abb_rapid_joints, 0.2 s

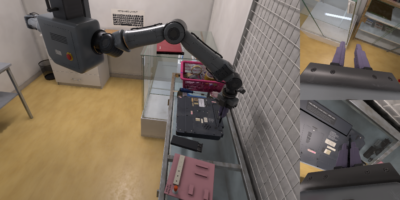R joints -35 119 -57 62 7 51 -46, 207 -849 1085, 0 0 -100, -40 -92 0, 9. L joints 60 83 -64 123 -43 9 -105, 477 259 1164, 43 -61 -67, -82 -57 0, 26. Torso joints 545. Base. Camera -663 -917 1758, 68 42 -60, 53 -84 2
T_ROB_R: MoveAbsJ [-34.5,118.8,-56.9,61.8,7.1,51.3,-45.7], vmax, fine, tool0;
T_ROB_R: g_MoveTo 8.7;
T_ROB_L: MoveAbsJ [60.2,82.8,-63.7,122.6,-42.8,8.6,-104.5], vmax, fine, tool0;
T_ROB_L: g_MoveTo 26.4;
Set_torso [544.6];
Set_base [0.0,0.0,0.0];

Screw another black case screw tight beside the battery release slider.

T_ROB_R: MoveAbsJ [-40.6,119.8,-60.2,60.2,21.7,50.5,-61.3], vmax, fine, tool0;
T_ROB_R: g_MoveTo 0.3;
T_ROB_L: MoveAbsJ [60.3,82.8,-63.6,122.6,-42.9,8.7,-104.4], vmax, fine, tool0;
Set_torso [543.3];
Set_base [-0.1,0.0,0.0];
